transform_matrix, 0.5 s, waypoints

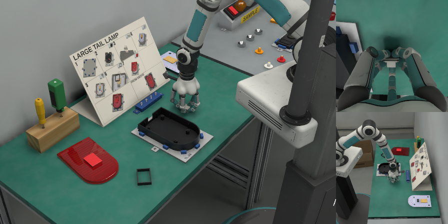R 481 177 15, 0 0 -100, -52 -86 0, 23, tips 0 -20 146, 15 -9 146, 9 13 145, -13 19 147, -18 -5 146. Base. Camera -697 1049 1140, 65 -44 -62, -55 -84 2
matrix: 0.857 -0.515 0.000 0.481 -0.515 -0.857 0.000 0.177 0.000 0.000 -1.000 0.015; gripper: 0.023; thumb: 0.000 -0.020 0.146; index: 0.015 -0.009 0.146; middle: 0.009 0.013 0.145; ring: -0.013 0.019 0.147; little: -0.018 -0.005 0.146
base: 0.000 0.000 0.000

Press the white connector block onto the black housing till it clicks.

matrix: 0.859 -0.512 0.000 0.481 -0.512 -0.859 0.000 0.177 0.000 0.000 -1.000 0.030; gripper: 0.008; thumb: 0.000 -0.011 0.142; index: 0.006 0.003 0.139; middle: 0.002 0.003 0.139; ring: -0.005 0.003 0.138; little: -0.003 -0.002 0.138
